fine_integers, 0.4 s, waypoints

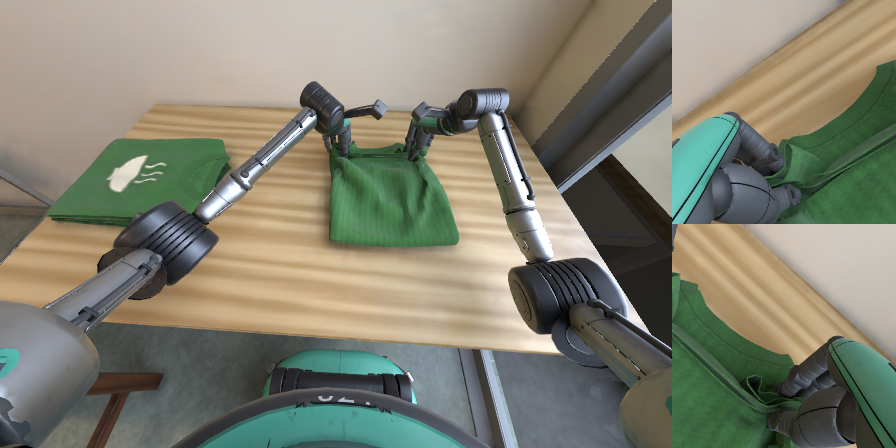R 665 -170 824, -1 12 -99, 97 24 2, 0, tips 15 39 125, 22 53 126, 2 50 126, -13 47 122, -27 49 109. L 661 8 825, 2 -12 -99, -100 4 -3, 0, tips 15 -40 125, 22 -52 126, 4 -51 126, -13 -48 121, -28 -49 109. Base. Head 3 46. Camera 157 4 1230, 55 4 -83, 5 -100 -1
66465,-17006,82445,-18863,-24066,-1433,0,1479,3914,12548,2171,5342,12631,227,4996,12612,-1253,4726,12167,-2736,4898,10943,66149,830,82463,21214,-22215,1572,0,1512,-4002,12464,2239,-5238,12630,434,-5114,12639,-1265,-4752,12139,-2784,-4930,10948,0,0,0,507,7982

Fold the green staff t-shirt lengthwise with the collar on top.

66983,-16925,82146,-18852,-24066,-1394,4764,1452,1304,12394,2092,8011,12495,439,7783,12505,-1291,7572,12216,-2750,7850,10931,66827,849,82320,21247,-22265,1667,4491,1500,-1393,12407,2051,-7764,12553,428,-7628,12463,-1249,-7481,12180,-2829,-7683,10972,14,3,0,501,7982
